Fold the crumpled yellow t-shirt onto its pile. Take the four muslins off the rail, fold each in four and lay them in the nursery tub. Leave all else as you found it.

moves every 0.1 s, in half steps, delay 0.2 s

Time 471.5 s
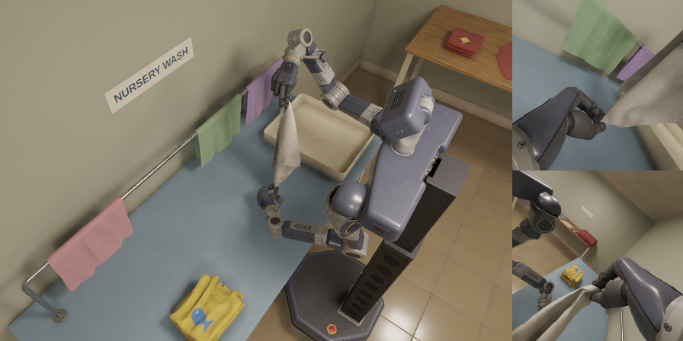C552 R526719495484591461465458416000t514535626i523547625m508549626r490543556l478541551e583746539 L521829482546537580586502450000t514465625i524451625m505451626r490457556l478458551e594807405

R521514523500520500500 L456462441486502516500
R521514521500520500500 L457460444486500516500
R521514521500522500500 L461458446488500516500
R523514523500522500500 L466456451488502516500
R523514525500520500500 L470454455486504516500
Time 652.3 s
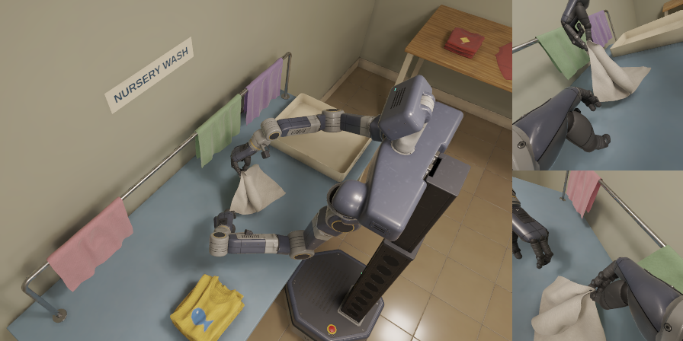C552 R487802484498599486400497493000t514538625i526548625m506545623r490543556l478542551e583770528 L481831436519595526514524404057t515489624i524417625m506417625r490460566l479461560e545806403

hold
hold
hold
hold
hold
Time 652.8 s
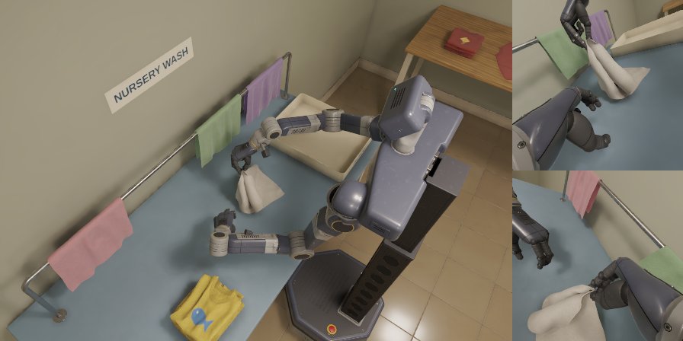C552 R487802484498599486400497493000t514538625i526548625m506545623r490543556l478542551e583770528 L481831436519595526514524404057t515489624i524417625m506417625r490460566l479461560e545806403

hold
hold
hold
hold
hold
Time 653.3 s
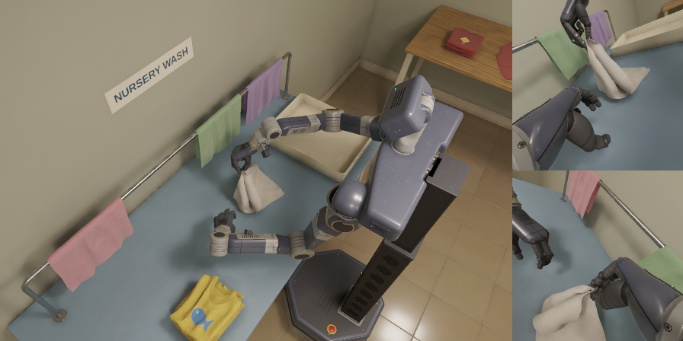C552 R487802484498599486400497493000t514538625i526548625m506545623r490543556l478542551e583770528 L481831436519595526514524404057t515489624i524417625m506417625r490460566l479461560e545806403

hold
hold
hold
R502498500500500502500
hold
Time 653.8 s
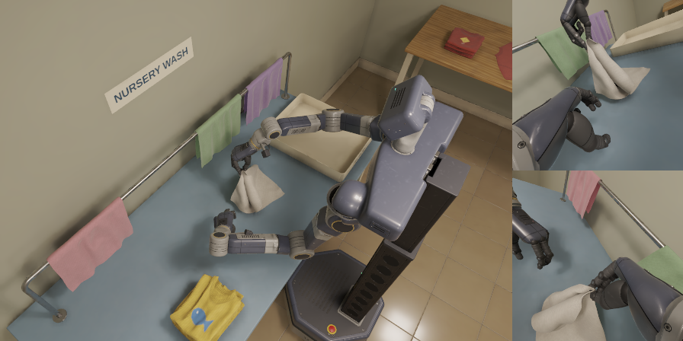C552 R487802484498599486400497493000t514538625i526548625m506545623r490543556l478542551e583770528 L481831436519595526514524404057t515489624i524417625m506417625r490460566l479461560e545806403

hold
hold
hold
hold
hold
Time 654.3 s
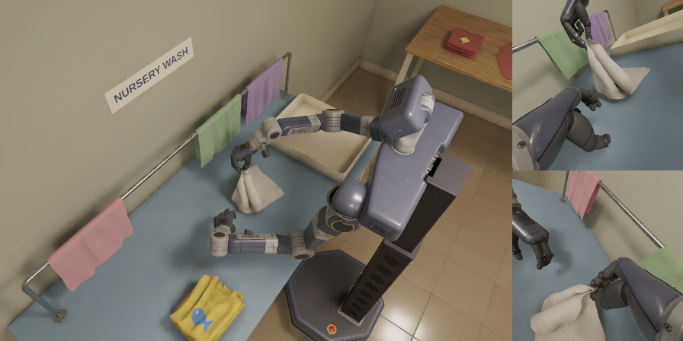C552 R487802484497599486400496493000t514538625i526548625m506545623r490543556l478542551e583770529 L481831436519595526514524404057t515489624i524417625m506417625r490460566l479461560e545806403

hold
hold
hold
hold
hold
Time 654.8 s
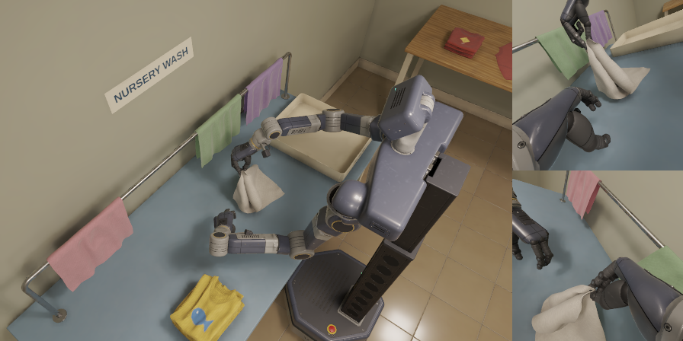C552 R487802484497599486400496493000t514538625i526548625m506545623r490543556l478542551e583770529 L481831436519595526514524404057t515489624i524417625m506417625r490460566l479461560e545806403

hold
hold
hold
hold
hold
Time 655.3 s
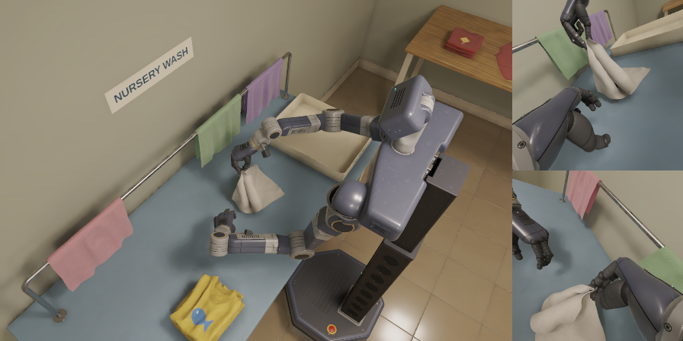C552 R487802484497599486400496493000t514538625i526548625m506545623r490543556l478542551e583770529 L481831436519595526514524404057t515489624i524417625m506417625r490460566l479461560e545806403

hold
hold
hold
hold
hold
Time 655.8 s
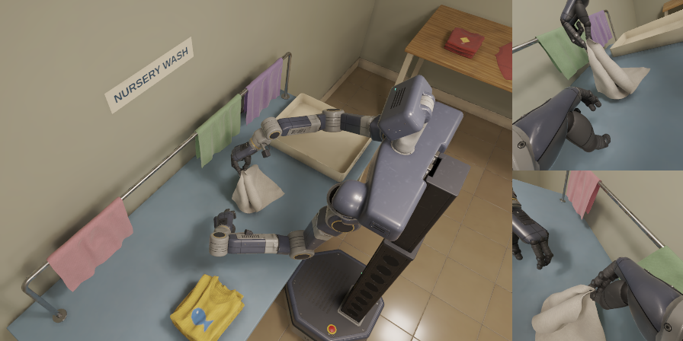C552 R487802484497599486400496493000t514538625i526548625m506545623r490543556l478542551e583770529 L481831436519595526514524404057t515489624i524417625m506417625r490460566l479461560e545806403

hold
hold
hold
hold
hold
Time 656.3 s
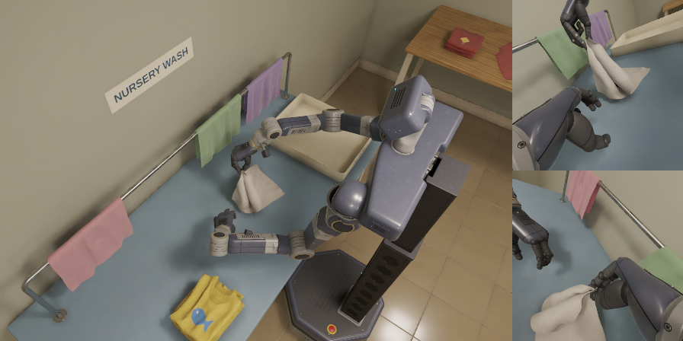C552 R487802484497599486400496493000t514538625i526548625m506545623r490543556l478542551e583770529 L481831436519595526514524404057t515489624i524417625m506417625r490460566l479461560e545806403

hold
hold
hold
hold
hold
